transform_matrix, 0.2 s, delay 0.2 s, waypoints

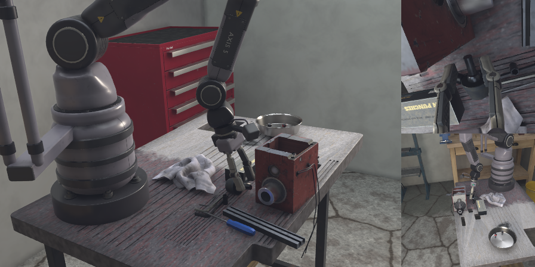R 308 3 43, 30 0 -95, -58 -80 -18, 28. Camera 289 -806 441, -8 94 -34, 100 6 -6
matrix: 0.759 -0.577 0.302 0.308 -0.605 -0.796 -0.001 0.003 0.241 -0.182 -0.953 0.043; gripper: 0.028

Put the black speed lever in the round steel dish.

matrix: 0.759 -0.576 0.303 0.308 -0.604 -0.797 -0.001 0.003 0.242 -0.182 -0.953 0.030
